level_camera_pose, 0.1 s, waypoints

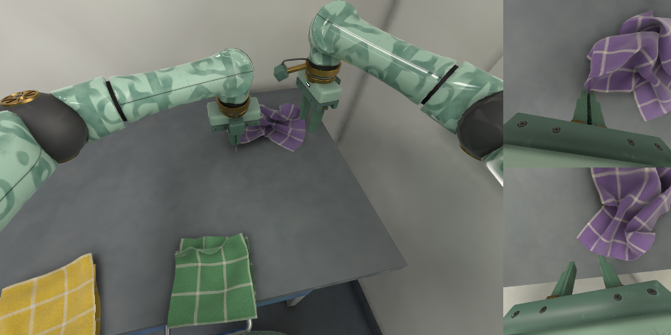R 143 378 444, 0 100 0, -29 0 96, 42. L -43 424 424, -4 99 17, 98 0 21, 3. Base. Head 0 52. Camera 1324, 0 79 61, 100 0 0
R536595361500600500471500596042 L489606356496599517598500521003 B500500500 E500500

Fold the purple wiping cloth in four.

R528597363500600500464500593045 L486605352496599517598501521006 E504500
